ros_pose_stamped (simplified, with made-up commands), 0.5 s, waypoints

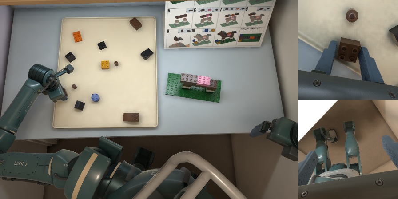R 316 -169 376, 0 0 -100, 0 -100 0, 110. L 230 542 22, 1 0 -100, -62 -78 -1, 39. Base. Camera 112 84 1028, 24 12 -96, 45 -89 0
right_pose: {position: {x: 0.3158, y: -0.1695, z: 0.3758}, orientation: {x: 1.000, y: 0.000, z: 0.000, w: 0.000}}
right_gripper: {position: 0.1100}
left_pose: {position: {x: 0.2298, y: 0.5419, z: 0.0223}, orientation: {x: -0.944, y: 0.330, z: -0.005, w: 0.003}}
left_gripper: {position: 0.0385}
base: {forward: 0.0000, left: 0.0000, turn_left: 0.000}

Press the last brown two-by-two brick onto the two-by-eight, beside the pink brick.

right_pose: {position: {x: 0.3158, y: -0.1694, z: 0.3763}, orientation: {x: 1.000, y: 0.000, z: 0.000, w: 0.000}}
left_pose: {position: {x: 0.2306, y: 0.5400, z: 0.0271}, orientation: {x: -0.945, y: 0.328, z: -0.005, w: 0.003}}
left_gripper: {position: 0.0195}
base: {forward: -0.0003, left: 0.0002, turn_left: 0.000}
